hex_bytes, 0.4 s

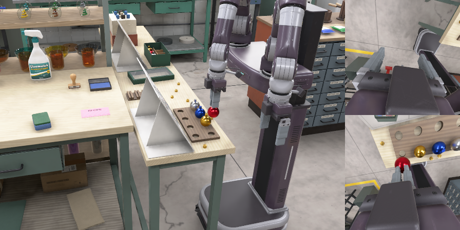R 190 682 1313, 0 100 0, -26 0 96, 11. L 340 616 988, 0 100 0, -27 0 96, 94. Base. Camera 841, 1 49 87, 100 -2 0

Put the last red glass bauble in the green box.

7FF7EB806800800800E9C7FF7ED8087F78018000008007AF800
